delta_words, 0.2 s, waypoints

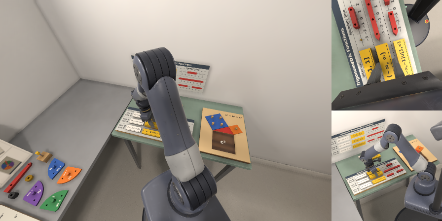R -74 669 465, 26 95 -14, -25 -8 -97, 33. Base. Camera 719, 0 76 65, 100 0 0

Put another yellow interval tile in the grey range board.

R right 1 down 1 close 33 B500500500
